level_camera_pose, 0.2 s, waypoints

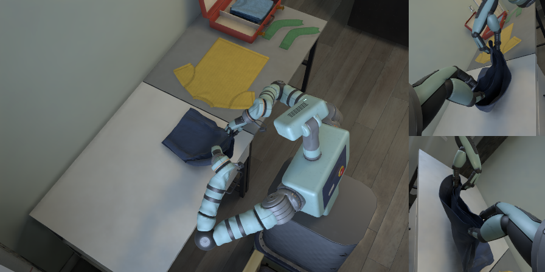R 30 1610 970, -19 98 -4, -97 -20 -16, 0, tips 15 35 103, 18 48 105, 2 46 105. L -38 1610 860, -6 98 19, 29 19 -94, 0, tips 14 -35 103, 17 -48 106, 3 -47 104. Base. Camera 1955, -5 86 51, 100 6 0
R507903493481598496403480484000t500500500i500500500m500500500 L491903465494598519529519406000t500500500i500500500m500500500 B500500500

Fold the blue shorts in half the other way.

R507900492480598496404479483000t502528484i498479489m502490494 L490900464494598519528520406000t503472484i500522489m501509495
